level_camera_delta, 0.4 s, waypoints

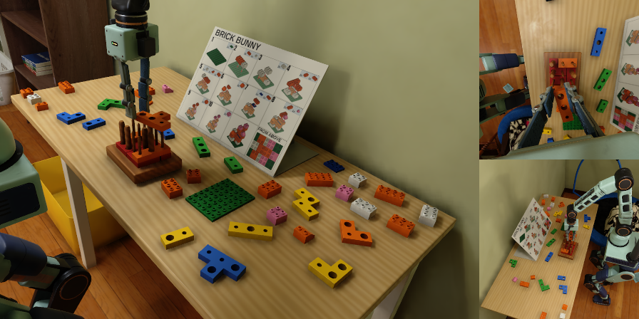R -208 378 802, -1 100 -1, 57 1 82, 27. Base. Camera 539, 4 53 85, 100 -7 0

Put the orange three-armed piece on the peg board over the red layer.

R439516538500530499490 B500500500
